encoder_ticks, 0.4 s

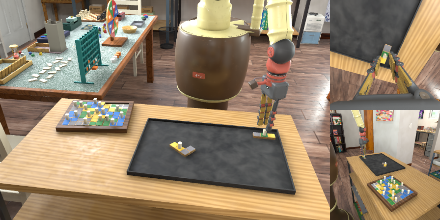R joints -41 29 40 87 0 24 -88, 442 357 70, 0 0 -100, -79 -62 0, 28. Torso joints 383. Camera 1436 409 668, -78 -37 -51, -43 90 0
1584,2377,2503,3038,2053,2317,1051,28,383

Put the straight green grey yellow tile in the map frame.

1583,2404,2508,3022,2053,2303,1046,29,383
